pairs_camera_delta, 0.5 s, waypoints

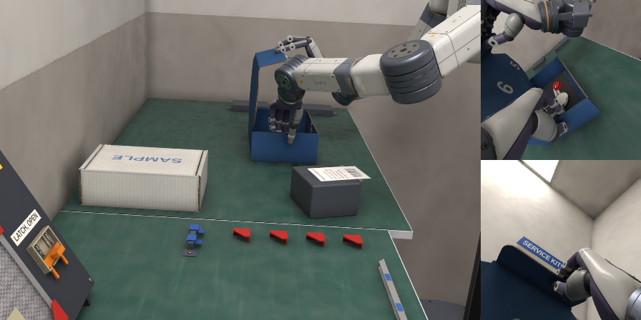R 105 -290 1623, -100 0 -2, 1 -94 -34, 0, tips 16 37 124, 21 50 125, 5 51 124, -13 50 123, -27 53 110. L 128 -56 1554, -5 93 38, 2 38 -93, 4, tips 15 -36 124, 21 -55 125, 4 -55 125, -13 -56 121, -28 -55 110. Camera 520, 5 -94 -33

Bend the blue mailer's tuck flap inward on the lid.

R: position x=+3 y=+27 z=+10 rotation rx=+0.2 ry=+3.3 rz=-9.5 grip=+41 thumb thumb_x=-1 thumb_y=-19 thumb_z=+0 index index_x=+2 index_y=+29 index_z=-1 middle middle_x=+0 middle_y=+28 middle_z=+0 ring ring_x=+1 ring_y=+31 ring_z=-3 little little_x=+0 little_y=+23 little_z=+0 | L: position x=-1 y=+0 z=+0 rotation rx=+0.2 ry=-0.4 rz=-0.3 grip=-4 thumb thumb_x=+4 thumb_y=-29 thumb_z=-13 index index_x=-1 index_y=+14 index_z=-6 middle middle_x=+1 middle_y=+7 middle_z=-4 ring ring_x=+1 ring_y=+3 ring_z=-1 little little_x=+1 little_y=+4 little_z=-2
